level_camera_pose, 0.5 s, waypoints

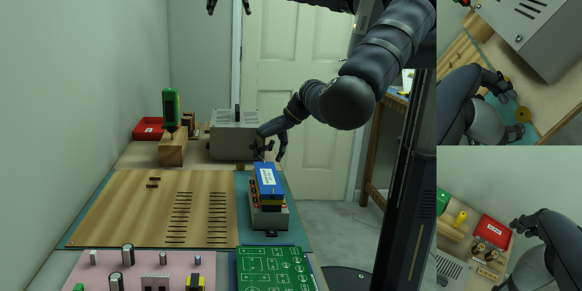R 35 -6 1182, 0 100 0, -100 0 7, 96, tips 15 -12 123, 21 106 124, 4 106 125, -13 107 122, -28 104 102. L 150 389 945, 0 100 0, 97 0 -24, 36, tips 15 -22 125, 24 -72 125, 6 -72 125, -10 -40 66, -21 -39 60. Base. Camera 430, 0 35 94, 100 -1 0
R509498546500600500400500507096t500500500i500500500m500500500r500500500l500500500 L538597486500600500597500476036t500500500i500500500m500500500r500500500l500500500 B500500500

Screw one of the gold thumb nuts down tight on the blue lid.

L537605486500600500597500477036i499500500m500501500r499500500l500499499
